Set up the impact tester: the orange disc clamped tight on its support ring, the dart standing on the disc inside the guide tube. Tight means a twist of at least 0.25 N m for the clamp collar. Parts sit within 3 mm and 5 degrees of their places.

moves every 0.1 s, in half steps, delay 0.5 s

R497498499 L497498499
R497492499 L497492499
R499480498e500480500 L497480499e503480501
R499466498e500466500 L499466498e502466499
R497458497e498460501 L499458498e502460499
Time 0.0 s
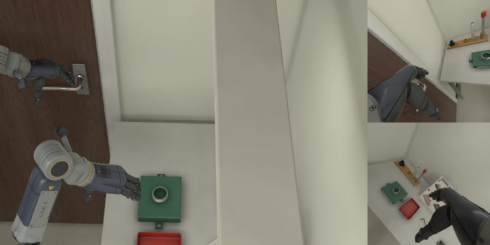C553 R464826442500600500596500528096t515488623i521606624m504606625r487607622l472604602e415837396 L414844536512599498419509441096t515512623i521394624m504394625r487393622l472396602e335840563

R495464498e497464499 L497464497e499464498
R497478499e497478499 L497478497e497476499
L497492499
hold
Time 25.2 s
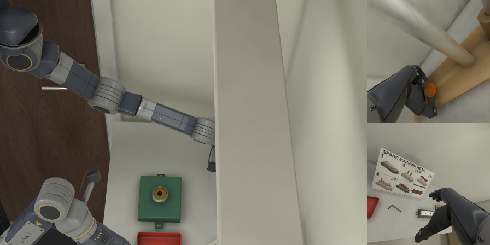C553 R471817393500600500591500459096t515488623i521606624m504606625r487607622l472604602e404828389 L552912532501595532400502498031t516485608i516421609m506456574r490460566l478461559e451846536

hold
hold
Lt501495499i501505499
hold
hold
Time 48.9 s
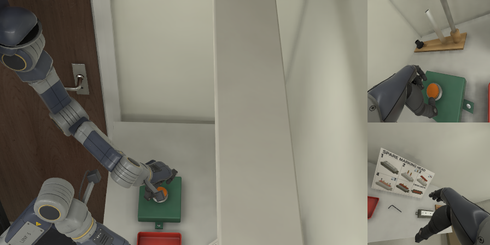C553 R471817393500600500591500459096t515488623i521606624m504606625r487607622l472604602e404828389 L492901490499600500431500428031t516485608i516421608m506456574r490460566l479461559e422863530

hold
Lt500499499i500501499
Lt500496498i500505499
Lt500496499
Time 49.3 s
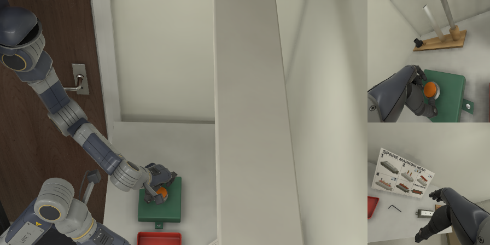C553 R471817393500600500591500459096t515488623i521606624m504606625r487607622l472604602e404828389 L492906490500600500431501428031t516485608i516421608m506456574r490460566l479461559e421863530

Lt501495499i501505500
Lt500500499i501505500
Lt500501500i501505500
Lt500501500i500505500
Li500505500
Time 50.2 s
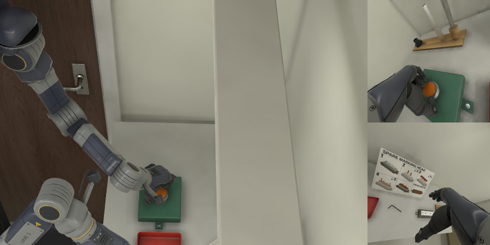C553 R471817393500600500591500459096t515488623i521606624m504606625r487607622l472604602e404828389 L492906490501600501431501428024t516483606i517431607m506456574r490460566l479461559e421863530

Lm500500497r500500497
Lt500498499m500500497r500500497l501499497
Lm500500497
hold
Lm500500497r500499498l500499498
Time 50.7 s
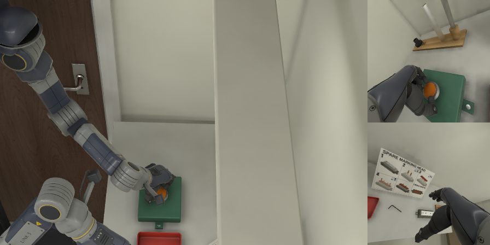C553 R471817393500600500591500459096t515488623i521606624m504606625r487607622l472604602e404828389 L492906490500600500431501428022t516481606i517432608m506456573r490460565l479461559e421863530

hold
hold
Lt500499499i501503499
Lt500499500i500501500m500500501l500500501
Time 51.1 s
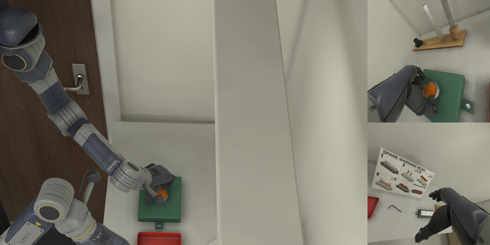C553 R471817393500600500591500459096t515488623i521606624m504606625r487607622l472604602e404828389 L492906490500600500431501428022t517481607i517431608m506456569r490460561l479460555e421863530

Lt500501500i500499500r500500501
Lt498503500i499497500
Lt499504500i499496500
Lt499506502i499492500m500500501
Lt500506503i499490499m500500504r500500502l500500502
Lt500501500i499494499m500500505r500501504
Lt501497498i500498500m500500505r500501504
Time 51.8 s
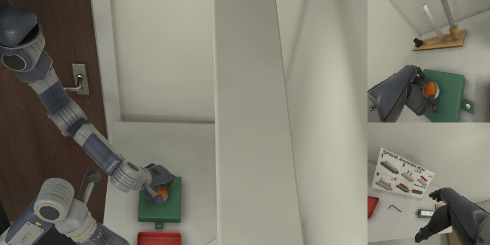C553 R471817393500600500591500459096t515488623i521606624m504606625r487607622l472604602e404828389 L492906490500600500431501428022t517481607i517431608m506456567r490459560l479459554e421863530

Li500501500l500500502
L498494501m500500502r500500502
L498478501
L498466501498502501500l501502502
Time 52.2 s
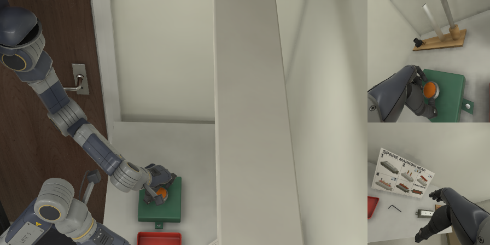C553 R471817393500600500591500459096t515488623i521606624m504606625r487607622l472604602e404828389 L492906490500600500431501428032t515487609i516423608m506456568r491459561l478459555e421863530

L498466501
L499474503
L499484503
hold
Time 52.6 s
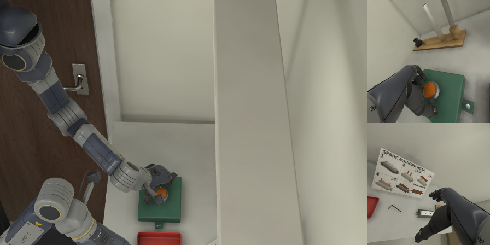C553 R471817393500600500591500459096t515488623i521606624m504606625r487607622l472604602e404828389 L492906490500600500431501428030t516484607i516422608m506456573r491460565l478459557e421863530

L498500501
hold
hold
hold
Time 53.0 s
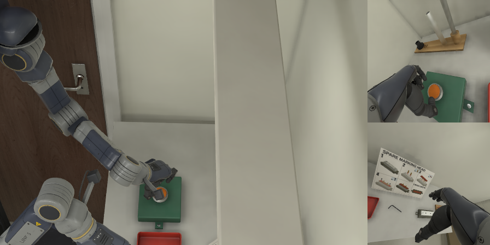C553 R471817393500600500591500459096t515488623i521606624m504606625r487607622l472604602e404828389 L492899490500600500430500428030t516484607i516422607m506456574r491460566l479461559e422863530

hold
Li500500501
Lt501502505i500496507m500500507
Lt502510513i502486515m499495525
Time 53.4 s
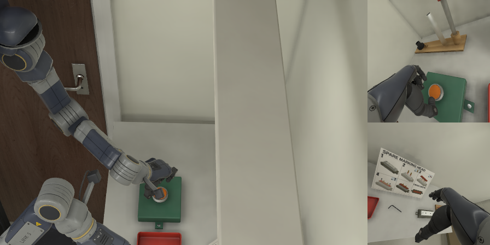C553 R471817393500600500591500459096t515488623i521606624m504606625r487607622l472604602e404828389 L492899490500600500430500428030t516484607i516422607m506456574r491460566l479461559e422863530

Lt499520516i504478515m498470545
L498498501t497523510i507482509m498449541
Lt500516503i506492502m499452523
Lt499507500i504496500m503465505
Lt499503499
Lm502492499
L502496506499500498500t500493501i500507501m501507500
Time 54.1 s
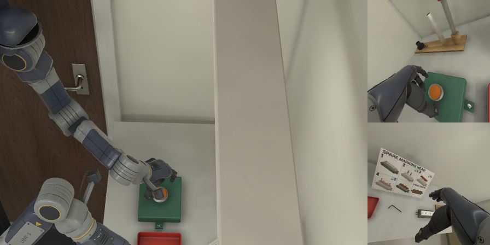C553 R471817393500600500591500459096t515488623i521606624m504606625r487607622l472604602e404828389 L492899490500600500430500428064t517500623i518401624m503441613r491460566l479461559e422863530

L514484518500502494500t500485501i500512500m501512500
L529476534500506489500t500486501m500512500
L550478553501510482500i500505499m500505500e484504524
L564484567501512476500i500501499m500505500e476504525
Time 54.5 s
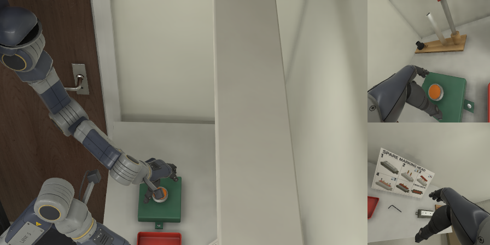C553 R471817393500600500591500459096t515488623i521606624m504606625r487607622l472604602e404828389 L492899490500600500430500428096t515512623i524396625m506395625r491460566l479461559e422863530

L567486574500514474500i501500500m500501500e469506519
L569486573501514476500t500501500i500506500m500506500r499500499l500500499
L569488573501514480500t500499500i500501500m500501500r499500500l500500501
L571490573501514487500t500494500i500502500m500502500r500500499l500500499
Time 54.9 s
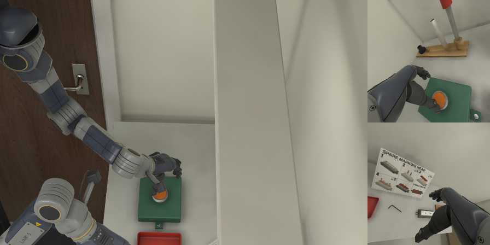C553 R471817393500600500591500459096t515488623i521606624m504606625r487607622l472604602e404828389 L497895495506600499428504431074t515497627i523409626m506407625r491460566l479461559e421863531

L573492574501514493500t501500500r500500501l500500501
L575492573503514501500t500501500
L575494573504514509500t500501500
L577494572503514514500e581464538
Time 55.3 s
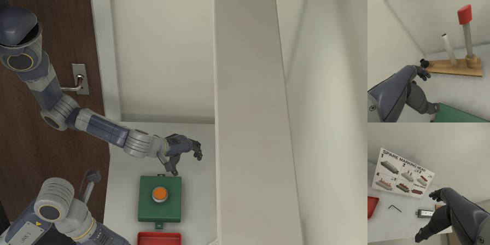C553 R471817393500600500591500459096t515488623i521606624m504606625r487607622l472604602e404828389 L514892511523597499423517438070t515497624i524412626m506411625r490460565l479461559e415864535

L577496572504514520500
L575496573504514524500
L573498567504514524500
L562504557504512520500
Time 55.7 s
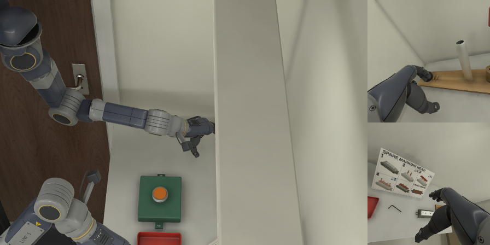C553 R471817393500600500591500459096t515488623i521606624m504606625r487607622l472604602e404828389 L530891527524597498417519447068t515495624i524412626m506412625r490460566l479461560e420863539

L536518535502508510500
L512524514500504504500
L501516502
hold
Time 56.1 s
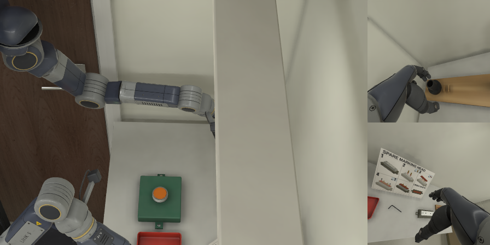C553 R471817393500600500591500459096t515488623i521606624m504606625r487607622l472604602e404828389 L547891543508600499410506457067t515494624i524412626m506412625r490460566l479461560e439853547

hold
hold
hold
hold
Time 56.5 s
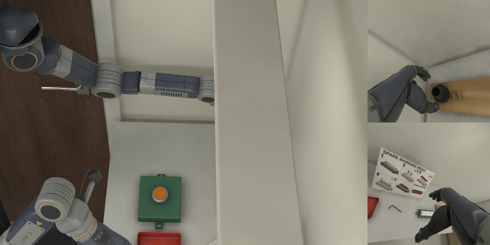C553 R471817393500600500591500459096t515488623i521606624m504606625r487607622l472604602e404828389 L554895549499600499407499462067t515494624i524412626m506412625r490460566l479461560e450843548

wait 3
L497496497
hold
hold
L495520498
L495542498502498499500
L497550497
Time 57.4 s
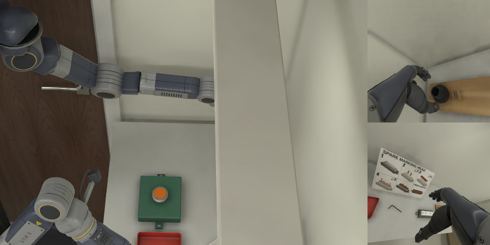C553 R471817393500600500591500459096t515488623i521606624m504606625r487607622l472604602e404828389 L554895549500600500408500462067t515494624i524412626m506412625r490460566l479461560e450843548

L498546496
L497540499
L496532502
L496516500
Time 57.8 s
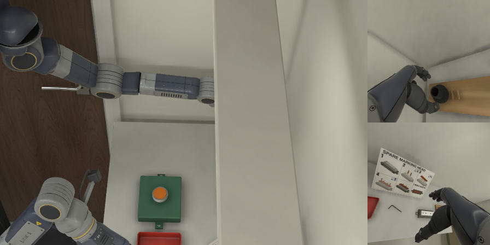C553 R471816393500600500591500459096t515488623i521606624m504606625r487607622l472604602e404828389 L554897549500600500408500462067t515494624i524412626m506412625r490460566l479461560e450843548

L497504499
hold
hold
hold
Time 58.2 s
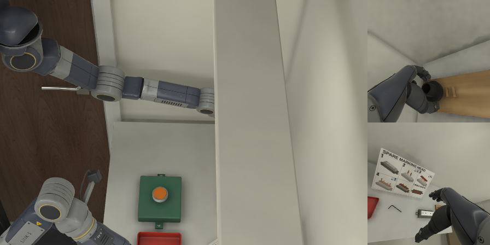C553 R471817393500600500591500459096t515488623i521606624m504606625r487607622l472604602e404828389 L554908549500600500408500461067t515494624i524412626m506412625r490460566l479461560e451843545

Lt500495500i500504500m500505500
hold
Li500505500m500505500
Lt500496500i500505500m500505500
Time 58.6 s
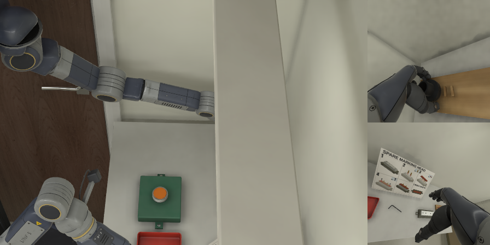C553 R471817393500600500591500459096t515488623i521606624m504606625r487607622l472604602e404828389 L554910548500600500408500461067t515494624i524412626m506412625r490460566l479461560e452843545

Lt500496500i500505500m500505500
Lt500496500i500505500m500505500
Lt500501500i500505500m500500499
Lt500494499i499502499m500503499r500499499l500500499
Lt501482498i499506499m500508498r500500497l500500498
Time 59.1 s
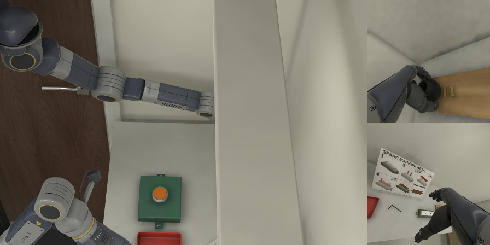C553 R471817393500600500591500459096t515488623i521606624m504606625r487607622l472604602e404828389 L554910548500600500408500461058t515490624i524417626m506417625r490460566l479461560e452843545

Lt502471495i499511498m500513497l501500497
Lt502471494i499513498m500514496r500500497
Lt502470494i499515498m500516496r500500497l501499497
Li498516498r500500497
Lr500500497l500500498
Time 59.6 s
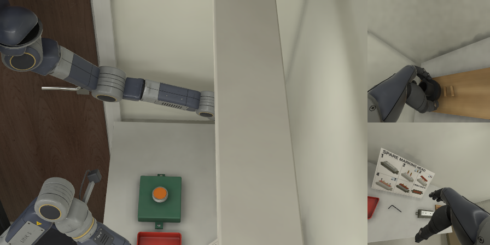C553 R471817393500600500591500459096t515488623i521606624m504606625r487607622l472604602e404828389 L554910548500600500408500461054t515490624i524421625m506420625r490460566l479461560e452843545

L496486500499500498500i498515498r500500497l500500498
L492466497
L479452485500498494500r500499498l500499498
L457450464499494487500
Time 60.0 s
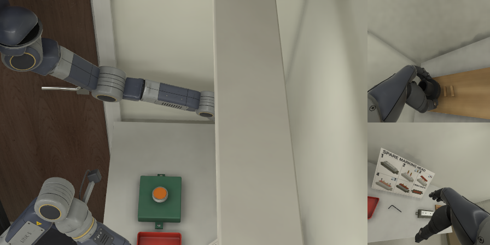C553 R471817393500600500591500459096t515488623i521606624m504606625r487607622l472604602e404828389 L554910549500600500408500461051t516486624i524421625m507421625r490460562l479461556e452843545

L437458446497490482500e424558499
L426468435495488476500r500499498l500499499
L422476431495486476500
L422480431493486479500
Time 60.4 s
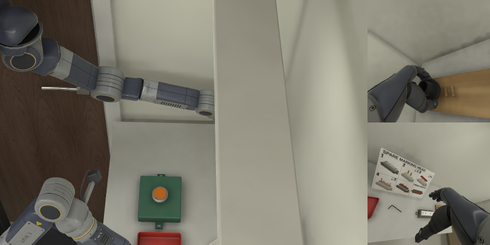C553 R471817393500600500591500459096t515488623i521606624m504606625r487607622l472604602e404828389 L553907548501600500408501461050t515487624i524422625m507421625r490460559l479460554e450844546

L423482428495486483500r499498499l500499499
L424484430497486488500
L425484429498486496500
L425486429499486503500
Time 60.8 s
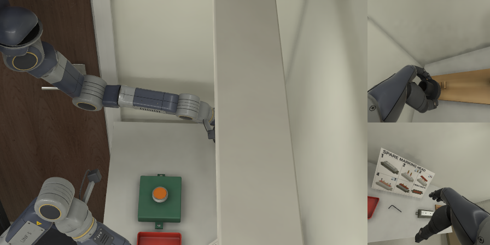C553 R471816393500600500591500459096t515488623i521606624m504606625r487607622l472604602e404828389 L542898538514599498412512455050t515487624i524422626m507421625r490459557l478459552e434856545

L425488429499488509500
L427490428499488518500
L430490429498486522500
L429490427500486526500e551488488
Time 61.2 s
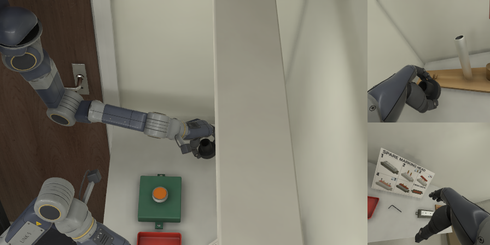C553 R471816393500600500591500459096t515488623i521606624m504606625r487607622l472604602e404828389 L526894523528596497419522445050t515487624i524422626m507421625r490457556l478458551e417864538

L431496431500488526500e551486483
L436506440501488523500
L453518454501490519500
L476530478
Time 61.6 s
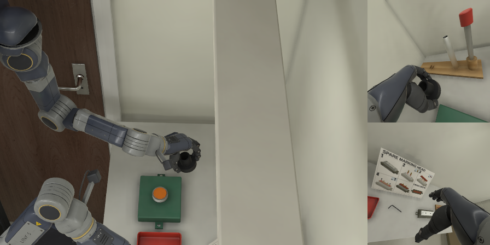C553 R471817393500600500591500459096t515488623i521606624m504606625r487607622l472604602e404828389 L510891508522598499424516437050t515487624i524422626m507421625r490457556l478458551e414865535

L493528494
L497514499
L498502501
hold
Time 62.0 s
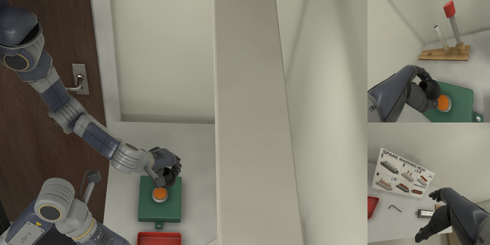C553 R471817393500600500591500459096t515488623i521606624m504606625r487607622l472604602e404828389 L495891493505600500429504430050t515487624i524422626m507421625r490457556l478458551e422863531

hold
hold
hold
hold
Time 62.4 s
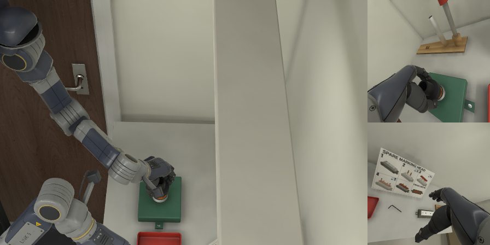C553 R471817393500600500591500459096t515488623i521606624m504606625r487607622l472604602e404828389 L492896490501600501431501428050t515487624i524422626m507421625r490457556l478458551e423862530

hold
hold
L499500503
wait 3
L499514498
L500528496
L501528497
L498522501
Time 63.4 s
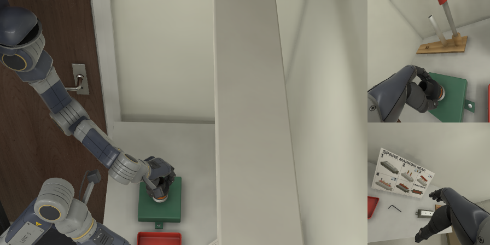C553 R471817393500600500591500459096t515488623i521606624m504606625r487607622l472604602e404828389 L492896490501600501430501428050t515487624i524422626m507421625r490457556l478458551e423863530

L498512501
hold
hold
hold
hold
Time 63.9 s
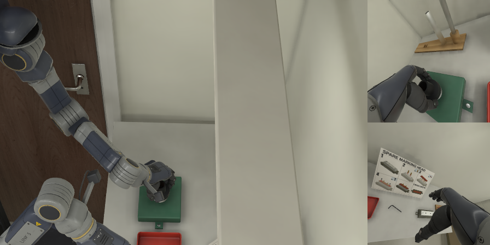C553 R471817393500600500591500459096t515488623i521606624m504606625r487607622l472604602e404828389 L492901490500600501430501428050t515487624i524422626m507421625r490457556l478458551e422863529

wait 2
L498500501500526500500
L498500501500554500500
L498500501500576500500
L498500501500592500500
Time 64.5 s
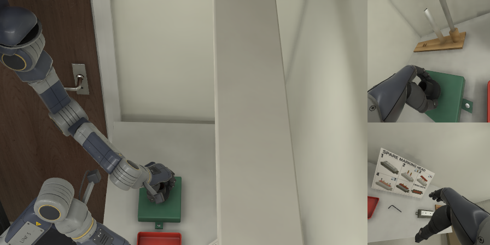C553 R471817393500600500591500459096t515488623i521606624m504606625r487607622l472604602e404828389 L492903490500600500430501428050t515487624i524422626m507421625r490457556l478458551e422863529

L498500501500594500500
L498500501500588500500
L498500501500586500500
L498500501499586498500
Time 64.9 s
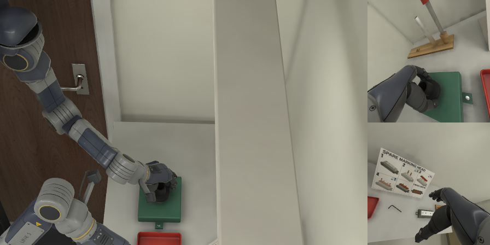C553 R471817393500600500591500459096t515488623i521606624m504606625r487607622l472604602e404828389 L492903490500600500414500449050t515487624i524422626m506421625r490457556l478458551e416864532

L498500501499586498500
L499500503500590500500
L499500503500598500500e569494530
L500500500500604500500
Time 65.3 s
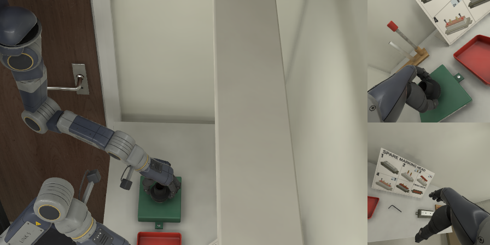C553 R471816393500600500591500459096t515488623i521606624m504606625r487607622l472604602e404828389 L492903490499600500401499515050t515487624i524422626m506421625r490457556l478458551e401866534

L501500502500606500500
L498500501501606502500
L498500501501606502500
L499500503500608500500
